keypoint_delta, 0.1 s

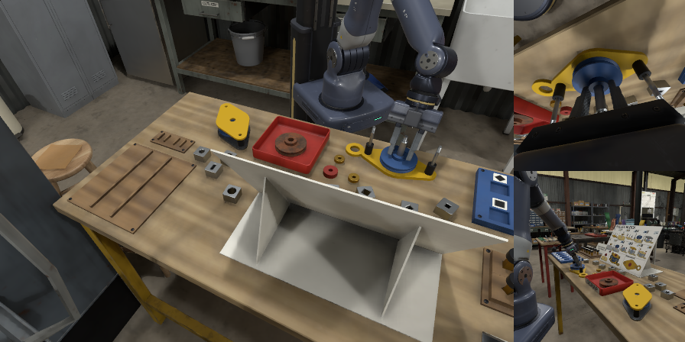R 334 561 609, -23 91 -34, 84 0 -54, 35. Camera 607, -4 70 71, 100 6 0

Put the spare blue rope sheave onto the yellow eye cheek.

R500500501529499480470499518
